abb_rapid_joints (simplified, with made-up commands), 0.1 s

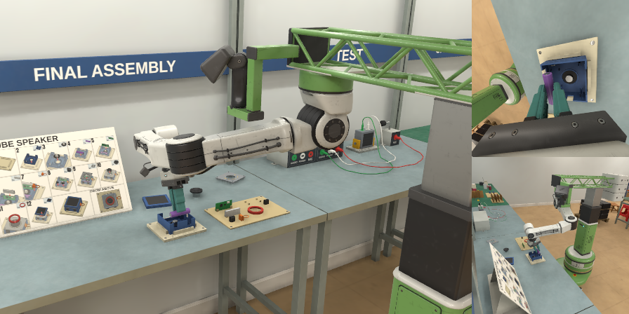R joints -79 82 99 90 -86 -101 78, 673 252 80, -35 0 -94, 94 -2 -35, 16. Torso joints 376. Base. Camera -605 937 732, 78 -55 -31, -57 -82 3
MoveAbsJ [-78.5,82.2,98.8,90.5,-86.5,-101.0,78.1], v10, fine, tool0;
g_MoveTo 15.8;
Set_torso [376.0];
Set_base [0.0,0.0,0.0];

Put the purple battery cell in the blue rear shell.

MoveAbsJ [-78.5,80.7,99.9,89.6,-84.8,-99.8,78.6], v150, fine, tool0;
g_MoveTo 13.0;
Set_base [0.1,0.2,0.0];
